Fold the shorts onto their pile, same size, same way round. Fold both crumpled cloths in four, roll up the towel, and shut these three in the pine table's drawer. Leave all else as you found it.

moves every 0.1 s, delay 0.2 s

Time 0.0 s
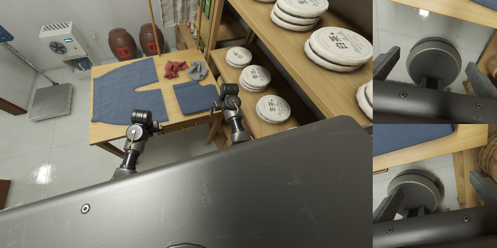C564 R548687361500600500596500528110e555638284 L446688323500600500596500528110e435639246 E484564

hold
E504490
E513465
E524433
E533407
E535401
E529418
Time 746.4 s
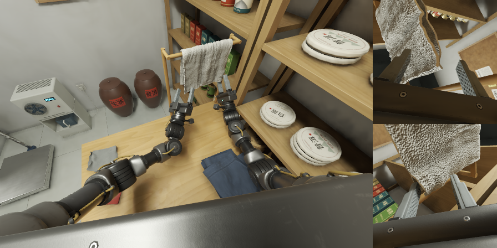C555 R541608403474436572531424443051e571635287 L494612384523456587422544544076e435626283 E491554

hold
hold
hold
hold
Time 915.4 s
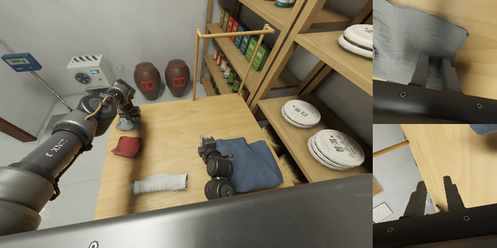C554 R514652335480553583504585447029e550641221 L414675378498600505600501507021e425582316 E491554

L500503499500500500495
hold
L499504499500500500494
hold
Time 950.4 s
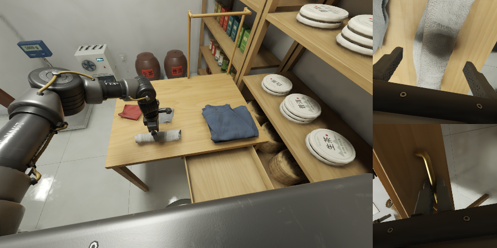C555 R558699258488554583510584447008e590607177 L455662351500600499515499401102e413563319 E491554

L500522499
L500519499
L499513499e503507499
L499509499e503503500
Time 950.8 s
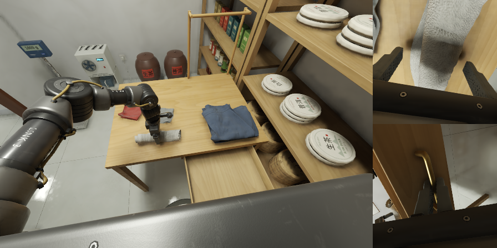C555 R558699258488554583510584447008e590607177 L455671351500600499515499401102e415568318 E491554

L500504499
hold
hold
hold
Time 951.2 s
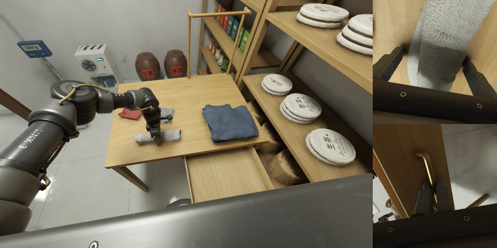C555 R558699258488554583510584447008e590607177 L454674351500600499515499401102e417570318 E491554

L500499499500499500497
L500499499500499500496
hold
L500500499500500500497
hold
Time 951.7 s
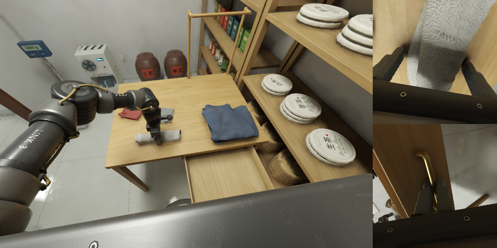C555 R558699258488554583510584447008e590607177 L455674351500600499516499401098e417570318 E491554

L500500500500501500497
L500499500
L500499499501500500497
L500499499
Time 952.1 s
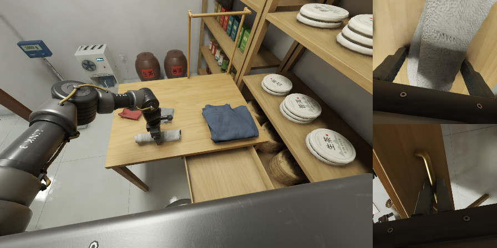C555 R558699258488554583510584447008e590607177 L455675351500600499515499401092e417570318 E491554

L500499499500500500497
hold
L500499499500500500497
hold
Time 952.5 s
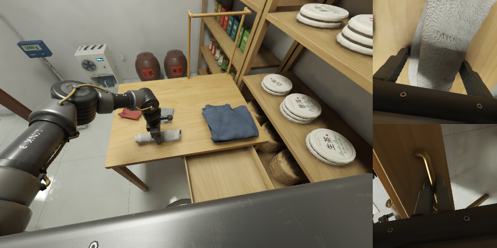C555 R558699258488554583510584447008e590607177 L455675351500600499515499401086e417570318 E491554

L499500499500500499497
hold
L500500499500500500497
hold
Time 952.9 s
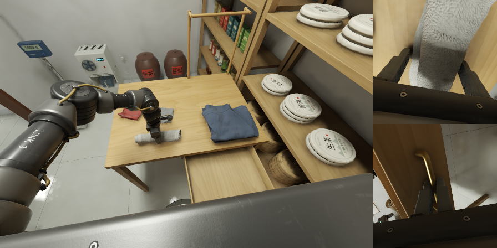C555 R558699258488554583510584447008e590607177 L454675351500600499515499401080e417570318 E491554

L500499499500500500497
hold
L500499500500500500497
hold
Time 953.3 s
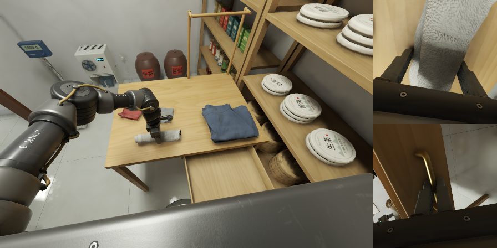C555 R558699258488554583510584447008e590607177 L454675351500600499515499401074e416570318 E491554

hold
hold
L500499499501500500497
L500499499501500500496
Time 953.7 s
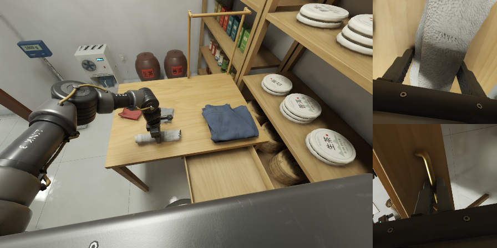C555 R558699258488554583510584447008e590607177 L455675351500600499515499401071e417570318 E491554

L499500499500500500497
hold
L500500499500500500497
hold
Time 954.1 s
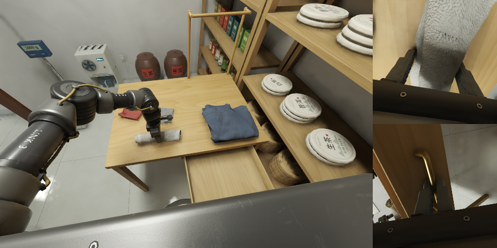C555 R558699258488554583510584447008e590607177 L454675351500600499515499401065e417570318 E491554

hold
hold
L500499499500500500497
L500499499500500500496
hold
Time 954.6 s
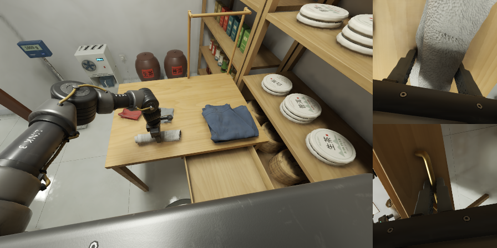C555 R558699258488554583510584447008e590607177 L455675351500600500515500401062e417570318 E491554

L500499500500500500497
hold
L499500499500500500497
L499500499
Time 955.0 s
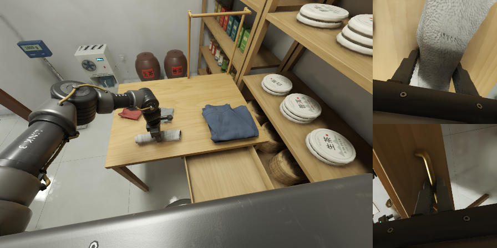C555 R558699258488554583510584447008e590607177 L455675351500600499515499401055e417570318 E491554

hold
hold
hold
hold
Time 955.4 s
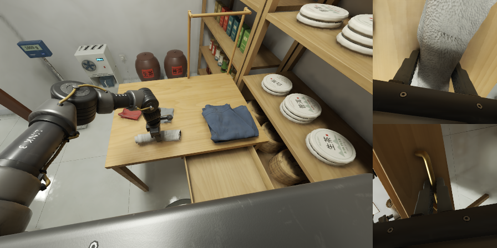C555 R558699258488554583510584447008e590607177 L454675351500600499515499401052e417570318 E491554

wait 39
L500499499500500500497
L500499499500500500508
hold
L500500499501500500497
hold
hold
L500499500500500500497
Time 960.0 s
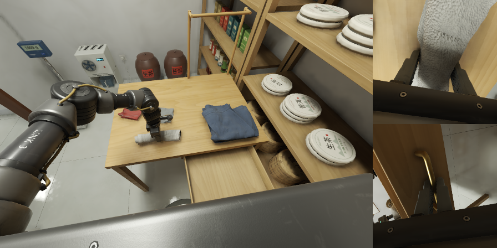C555 R558699258488554583510584447008e590607177 L455675351500600500515500401050e416570318 E491554

hold
L500499499500500500497
hold
L500500499500500500497
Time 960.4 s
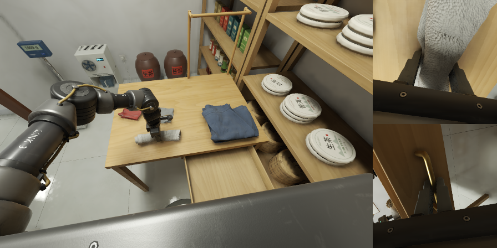C555 R558699258488554583510584447008e590607177 L455675351500600500515500401045e416570318 E491554

hold
L500500499500500500497
hold
hold
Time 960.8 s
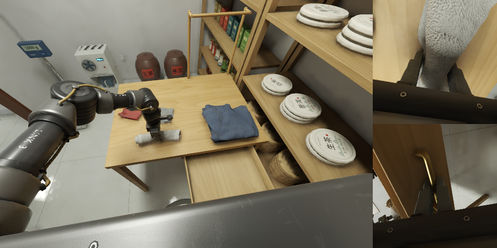C555 R558699258488554583510584447008e590607177 L455675351500600500515500401039e417571318 E491554

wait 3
L500499500500500500497
hold
hold
L500500499500500500497
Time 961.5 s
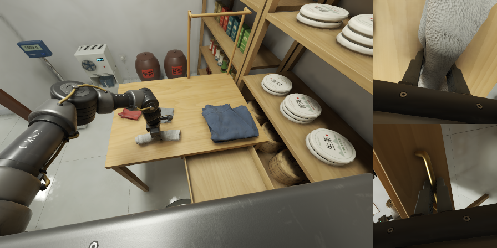C555 R558699258488554583510584447008e590607177 L455675351500600500515500401036e416571318 E491554

hold
L500500499500500500497
hold
L500500499500500500497
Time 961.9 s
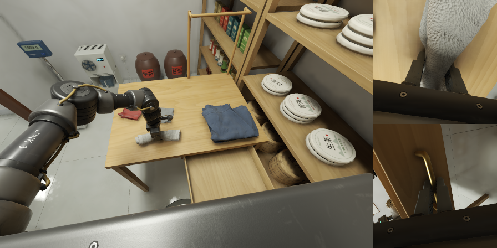C555 R558699258488554583510584447008e590607177 L455675351500600500515500401030e417570318 E491554

hold
L500500499500500500497
hold
hold
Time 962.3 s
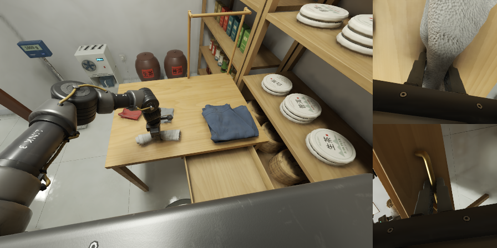C555 R558699258488554583510584447008e590607177 L455675351500600499515500401026e417570318 E491554

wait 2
L500496499
L500492499
L500486499
L501481498
L501479498501500499500
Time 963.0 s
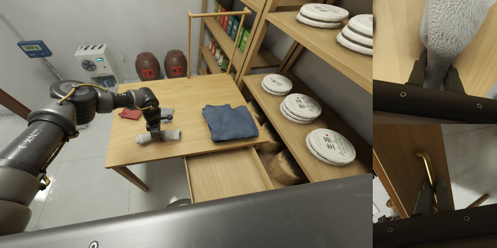C555 R558699258488554583510584447008e590607177 L455673351500600499515500401026e416570318 E491554

L501486498
hold
hold
L500499499
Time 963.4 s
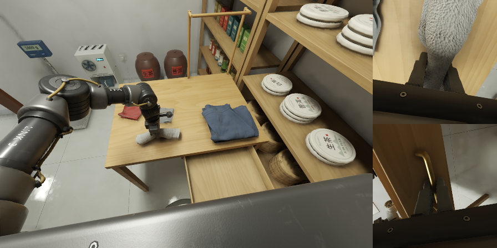C555 R558699258488554583510584447008e590607177 L455667351501600500515500401025e413565318 E491554

hold
hold
R500500499500500500500
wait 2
L500500500
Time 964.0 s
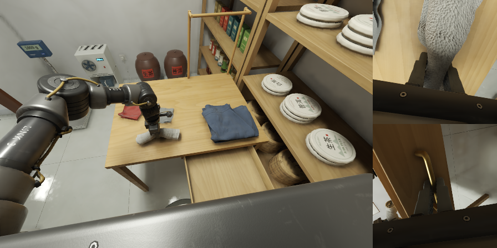C555 R558699258488554583510584447008e590607177 L455667351501600500515500401025e413565319 E491554

hold
hold
hold
L500500500500500500497
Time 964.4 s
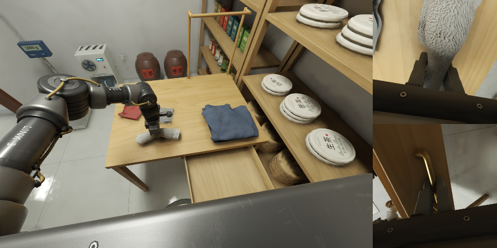C555 R558699258488554583510584447008e590607177 L455667351501600500515500401025e413565319 E491554

hold
hold
L500499499500500500497
hold
L500499500500500500497
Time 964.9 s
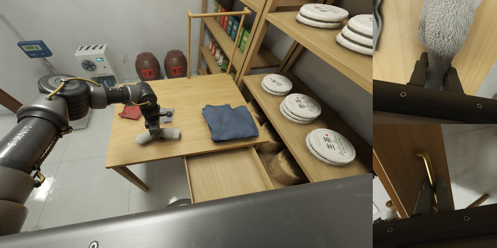C555 R558699258488554583510584447008e590607177 L455667351501600500515500401023e414566319 E491554

hold
hold
hold
hold
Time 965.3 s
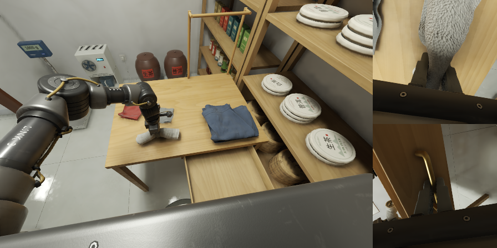C555 R558699258488554583510584447008e590607177 L455667351501600500515500401020e413565319 E491554

L501496499
L501492498
L502485497
L503482496
L505479495500499500500
L505479494500497500500
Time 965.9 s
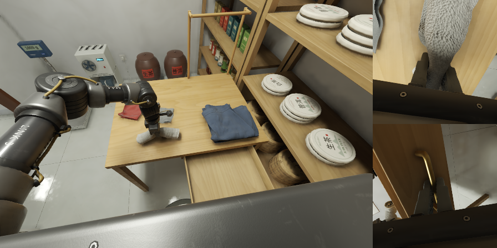C555 R558699258488554583510584447008e590607177 L455664350501600500515500401020e413564319 E491554

L507480492500496499500
L506482491500495498500
L506485491500495498500
L504490493500496498500
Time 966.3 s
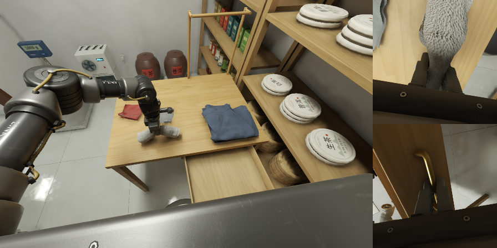C555 R558699258488554583510584447008e590607177 L457657348501600501518500402020e411559319 E491554

L503494496
hold
hold
hold
